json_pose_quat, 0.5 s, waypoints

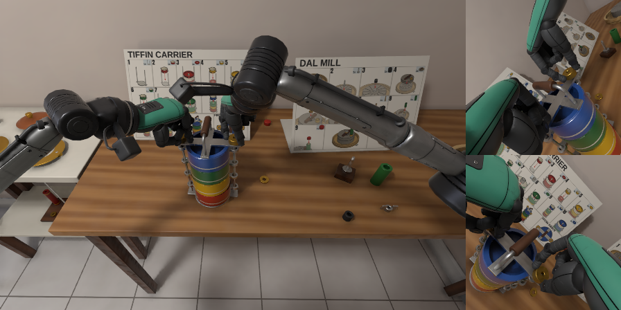R 476 -1 222, 0 0 -100, 98 19 0, 1, tips 0 35 125, 28 58 125, 7 44 70, -10 41 62, -22 41 56. L 479 101 212, 25 -25 -93, -66 66 -36, 0, tips 21 -44 80, 17 -51 125, 7 -43 75, -10 -40 66, -22 -39 59. Base. Head 0 42. Camera 109 0 543, 70 0 -72, 0 -100 0
{"right": {"position": [0.476, -0.001, 0.222], "rotation": [0.000, 0.635, 0.773, -0.002], "gripper": 0.001, "thumb": [0.000, 0.035, 0.125], "index": [0.028, 0.058, 0.125], "middle": [0.007, 0.044, 0.070], "ring": [-0.010, 0.041, 0.062], "little": [-0.022, 0.041, 0.056]}, "left": {"position": [0.479, 0.101, 0.212], "rotation": [0.070, -0.377, 0.908, -0.169], "gripper": 0.000, "thumb": [0.021, -0.044, 0.080], "index": [0.017, -0.051, 0.125], "middle": [0.007, -0.043, 0.075], "ring": [-0.010, -0.040, 0.066], "little": [-0.022, -0.039, 0.059]}, "base": [0.000, 0.000, 0.000], "head": [0.000, 0.734]}

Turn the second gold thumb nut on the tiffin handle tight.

{"right": {"position": [0.478, -0.001, 0.222], "gripper": 0.000, "thumb": [0.014, 0.040, 0.123], "index": [0.021, 0.055, 0.123], "middle": [0.007, 0.044, 0.069], "ring": [-0.010, 0.041, 0.063], "little": [-0.021, 0.041, 0.055]}, "left": {"position": [0.481, 0.101, 0.201], "rotation": [0.066, -0.377, 0.910, -0.161], "index": [0.017, -0.055, 0.125], "middle": [0.006, -0.043, 0.075], "little": [-0.022, -0.038, 0.060]}}
